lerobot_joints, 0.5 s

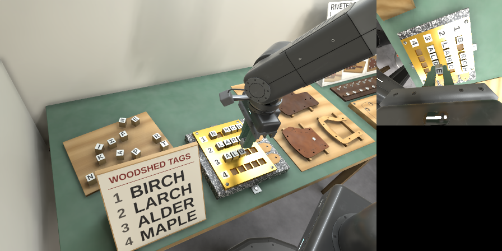R joints -3 31 115 0 34 -49, 400 -47 86, 0 0 -100, 79 -61 0, 17. Torso joints 481. Base. Camera 300 381 554, 37 -57 -74, -76 -64 10
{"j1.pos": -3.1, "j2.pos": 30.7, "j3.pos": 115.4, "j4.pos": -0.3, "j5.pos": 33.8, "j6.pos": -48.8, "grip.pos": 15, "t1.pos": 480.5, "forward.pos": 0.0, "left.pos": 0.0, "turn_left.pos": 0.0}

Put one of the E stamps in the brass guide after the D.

{"j1.pos": -1.2, "j2.pos": 30.8, "j3.pos": 117.5, "j4.pos": 0.1, "j5.pos": 31.5, "j6.pos": -63.2, "grip.pos": 0, "t1.pos": 480.6, "forward.pos": 0.0, "left.pos": 0.0, "turn_left.pos": 0.0}
